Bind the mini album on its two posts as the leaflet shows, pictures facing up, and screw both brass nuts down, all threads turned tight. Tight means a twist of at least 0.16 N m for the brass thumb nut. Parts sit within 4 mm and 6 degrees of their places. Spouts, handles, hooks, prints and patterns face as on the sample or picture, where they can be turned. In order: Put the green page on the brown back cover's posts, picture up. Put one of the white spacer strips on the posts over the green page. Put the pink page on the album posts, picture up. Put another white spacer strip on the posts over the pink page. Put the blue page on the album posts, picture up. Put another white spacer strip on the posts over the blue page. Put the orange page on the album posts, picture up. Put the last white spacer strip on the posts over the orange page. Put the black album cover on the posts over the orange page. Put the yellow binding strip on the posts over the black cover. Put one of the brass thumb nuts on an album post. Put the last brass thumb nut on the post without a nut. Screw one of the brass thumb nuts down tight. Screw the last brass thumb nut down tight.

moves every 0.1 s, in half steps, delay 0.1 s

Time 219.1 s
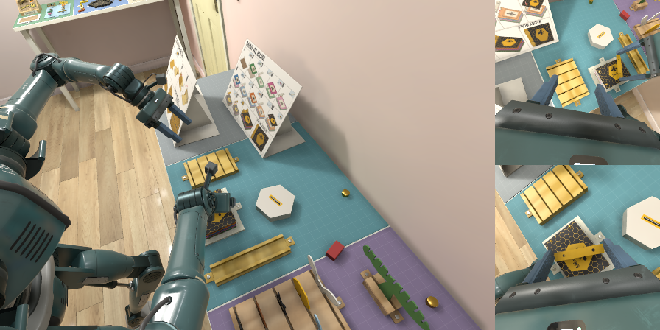C549 R464659356499582557600500501093e467589253 L443631400562577486478500402070e341596440

R477500528500462500500
R477500528500464500500
R478500523500466500500
R482506519500472500500
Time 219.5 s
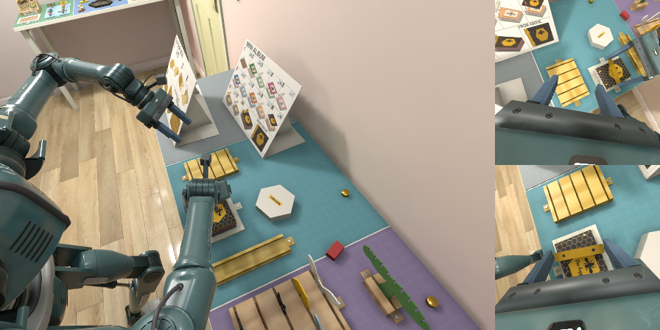C549 R459659362484582555596501528094e468594259 L443631400562577486478500402070e341595440

R489514515501480499500
R495524509500488500500
R497528503
R500520500
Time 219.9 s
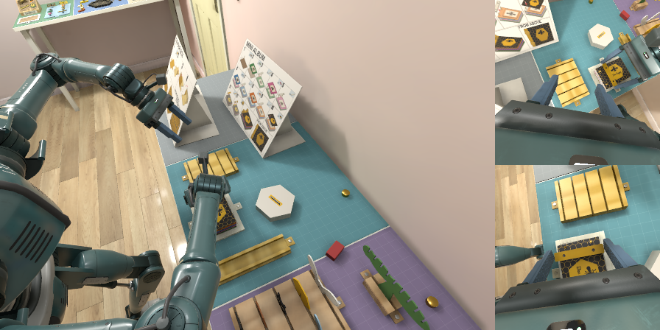C549 R457663365476582552592501540094e468599263 L443631400562577486478500402070e341595440

hold
hold
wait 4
R495498509
R492498517
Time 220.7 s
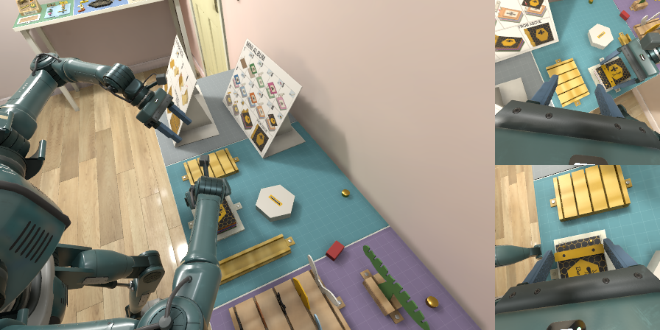C549 R457664365477582552592501540094e468601263 L443631400562577486478500402070e341595440

R491500522500500497500
R494502519
R496506510
R499512504
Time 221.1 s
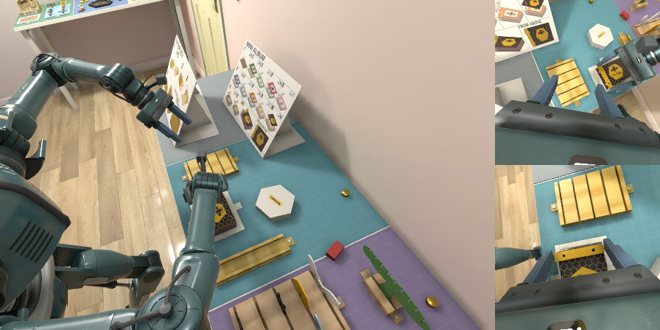C549 R455664369477582552592500540094e467600267 L443631400562577486478500402070e341595440

R499514501
R500514500
hold
hold
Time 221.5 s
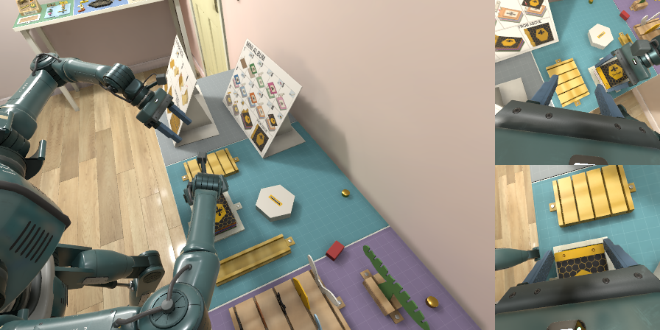C549 R455667369477582552592500540094e467602268 L443631400562577486478500402070e341595440

hold
hold
hold
R500500500500500500511
hold
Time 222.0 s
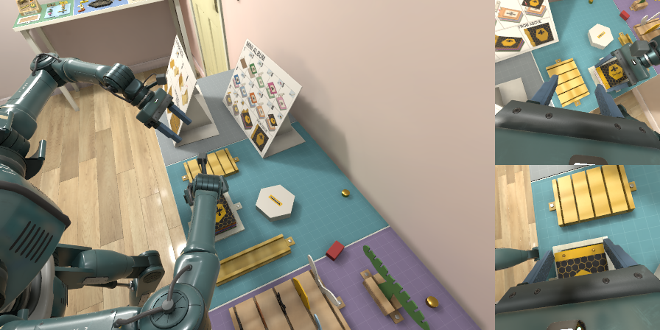C549 R455667369477582552592500540094e467602268 L443631400562577486478500402070e341595440

hold
hold
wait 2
R500486500
R501468499500502500460
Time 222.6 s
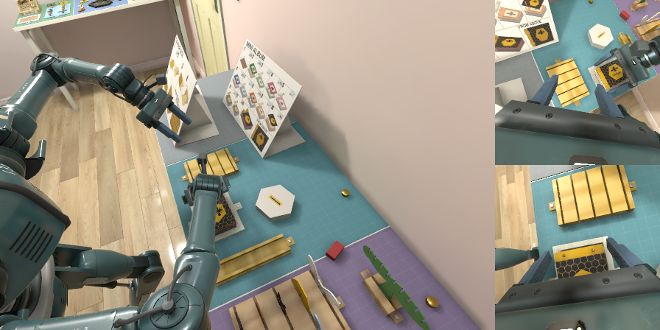C549 R455667369477582552592500540105e467602268 L443631400562577486478500402070e341595440

R507448493500510500460
R516440485500520500460e501446476
R534452469501540499460e499436460
R551472454501558499460e497442448
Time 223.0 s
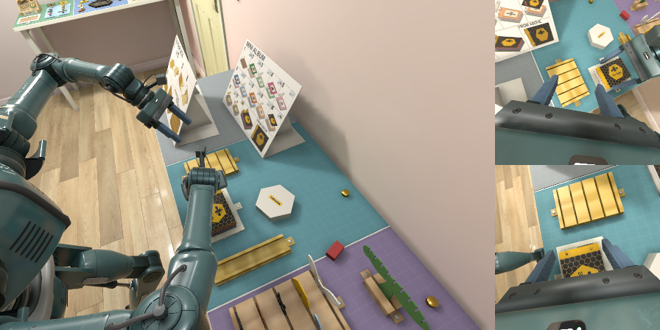C549 R456657368481582554594499533083e467595265 L443631400562577486478500402070e341596440

R559482446501566499468e493442449
R558486444501568499500e491454456
R558486444501568499500e492466462
R559486443501568499500e493478466
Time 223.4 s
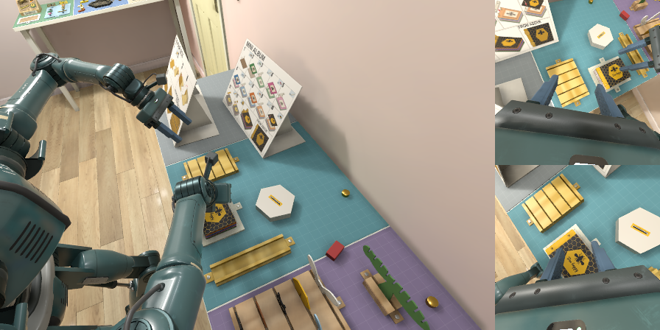C549 R468653357509582557599498488046e466583255 L443631400562577486478500402070e341596440

R559486443501570499500e495486473
R556488443501570499500e497494480 L504502498501500499472
R556488443503568497500e497494489 L521508489501496499500
R555486444503568497500 L542516479500494500500
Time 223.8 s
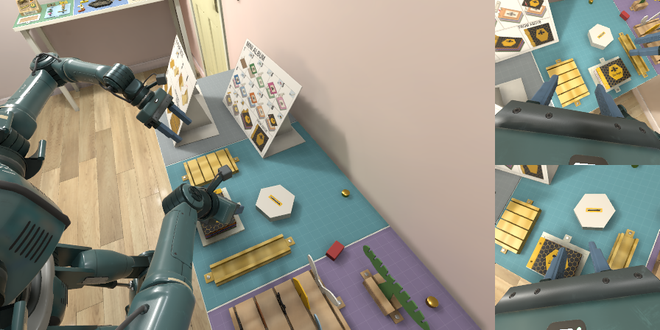C549 R480650345536581546581497442042e465580249 L443631400563577486478500402070e341595440

R558486444501568499500 L560524471500492500500
R555488444501568499500 L568530465500490500500
R553490446500568497500e499492518 L571530459500490500500e591498484
R552490447500568497500e499490524 L571530457500490500500
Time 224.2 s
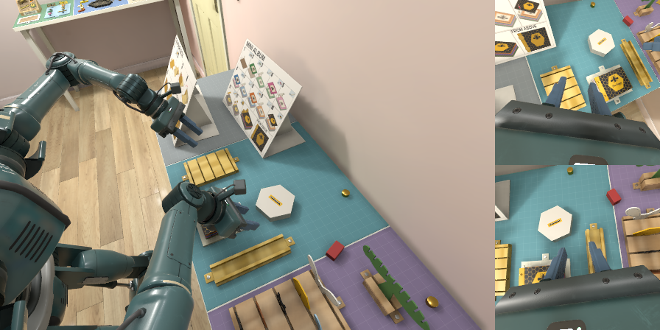C549 R492647333555580524543497410042e465579248 L455636394563577490484501401042e356596439

R551488449503568497500e501494525 L569530455500490500500
R548490449503568497500 L566534452499490499500
R546492450500568497500 L563534450500490497500
R548490452500568497500 L560534447501490499500
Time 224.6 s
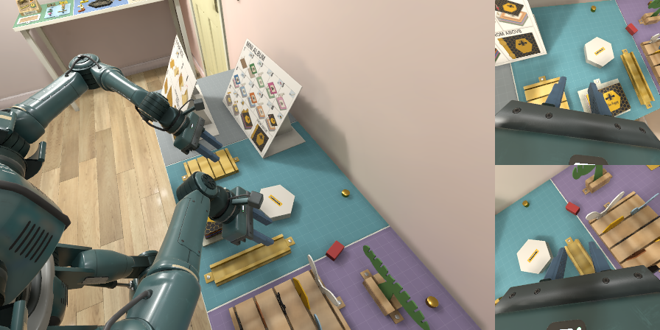C549 R503645321561579495494498400042e465578253 L469643384564577495491500400042e375596434

R547490453503566497500 L556534443500492500500
R544492453503566497500 L552534442499492499500
R542492455500566497500 L549534442499492499500
R541490459500562497500 L545532446500492500500
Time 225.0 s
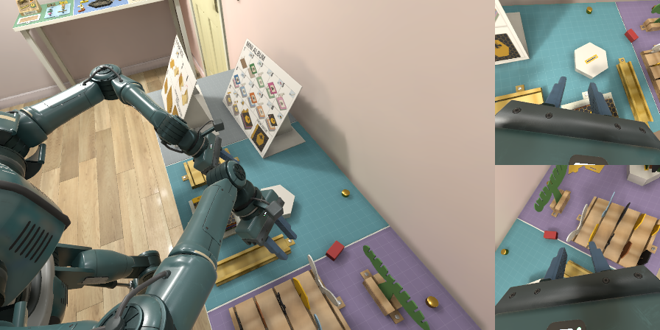C549 R513643311552578466447499415042e466580259 L482650372564576499497501400042e391601424

R531492466501552499500 L535526456501494499500e548508455
R523494475501538499500e498506526 L524518468501496499500e532506469
R511496488500520497500 L512508484e515506484
L504502496499498499500e505500494
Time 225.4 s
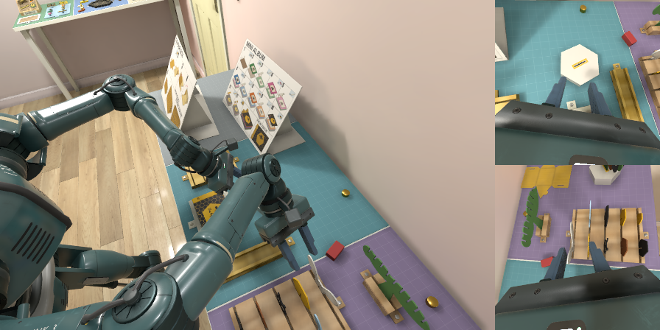C549 R519642303536578449418499442042e466584266 L490656362565576502502501400042e402604415

R500502500500500500500
hold
hold
B501500500
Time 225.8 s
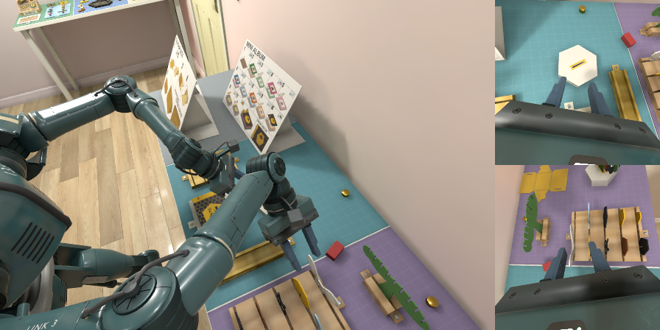C549 R520642303535578448417500445042e465584267 L490656362565576503503501400042e402604414

B507498500
L500500500 B519496500
B533493499
B546490499
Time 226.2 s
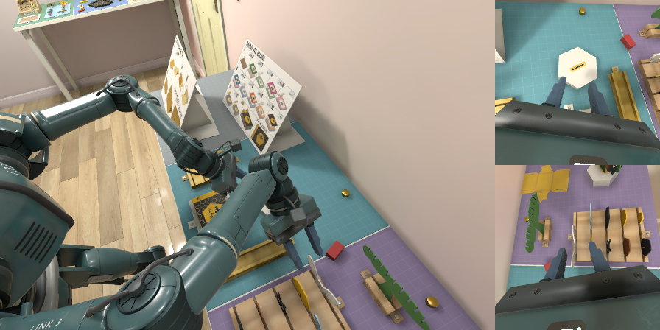C549 R523641304535578448417500444042e469584268 L493656362566576502503501400042e405604415

B554488499
B559487499
R500500500 B561486499
B559487499
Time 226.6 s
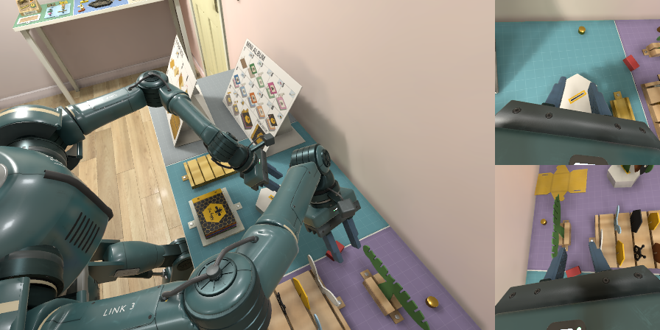C549 R545642307535578448417500445042e491584272 L516656366565576502503501400042e428604419

B553488499
B545490499
B533493500
B520496500
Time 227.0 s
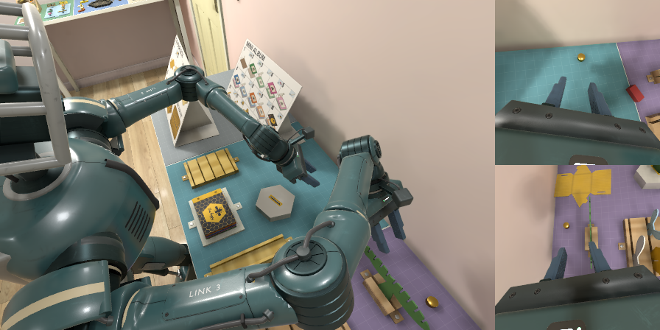C549 R569642312534578448417500445042e514584276 L540656371565576502502501400042e451604423

hold
hold
hold
hold
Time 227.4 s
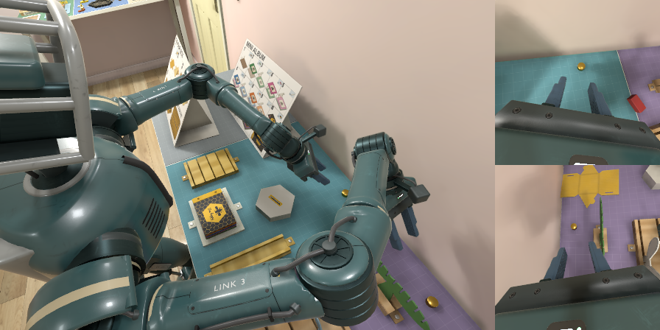C549 R574642313535578448417500445042e519584277 L544656372565576502502501400042e457604424

hold
hold
hold
R514512491500502500500 L515512498
